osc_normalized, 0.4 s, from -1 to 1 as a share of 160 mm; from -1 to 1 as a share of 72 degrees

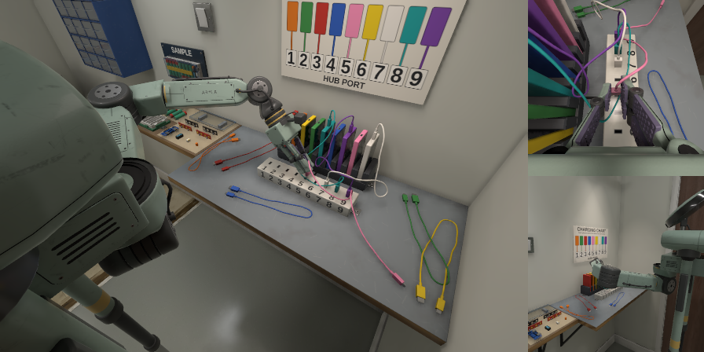R 674 -80 82, 0 -66 -75, -100 -1 0, 15. Base. Camera 168 -330 534, 58 47 -66, 60 -80 -4

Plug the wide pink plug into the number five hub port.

[-0.022, 0.018, -0.004, 0.000, 0.000, 0.000, 0.87, 0.000, 0.000, 0.000]
